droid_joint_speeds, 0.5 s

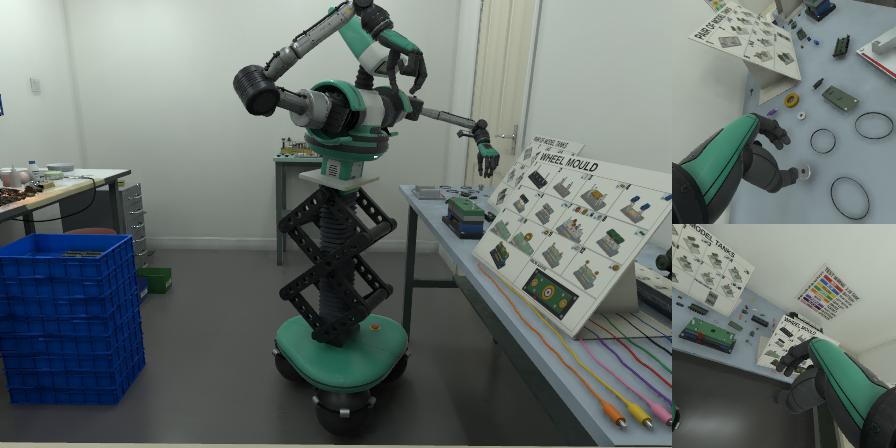R joints 73 105 -16 121 116 -89 14, 334 -344 1203, 1 0 -100, 97 26 1, 24, tips 15 27 125, 23 66 126, 6 67 125, -10 40 66, -21 39 59. L joints 69 99 -78 72 139 -70 -90, 368 600 877, 2 0 -100, -64 76 -1, 36, tips 15 -21 125, 24 -72 125, 6 -72 125, -10 -40 66, -21 -39 59. Torso joints 221. Base. Camera 743 -1418 1164, -47 84 -26, 87 49 2

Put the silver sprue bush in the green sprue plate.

[0.00, 0.00, 0.00, 0.00, 0.00, 0.00, 0.00, 0.75, 0.000, 0.000, 0.000, 0.000, 0.000, 0.000, 0.000, 0.000, 0.000, 0.000, 0.000, 0.000, 0.000, 0.000, 0.000, -0.02, -0.07, -0.03, -0.24, 0.06, -0.01, -0.05, 0.62, 0.000, 0.000, 0.000, 0.000, 0.000, 0.000, 0.000, 0.000, 0.000, 0.000, 0.000, 0.000, 0.000, 0.000, 0.000, 0.000, 0.000, 0.000, 0.000]
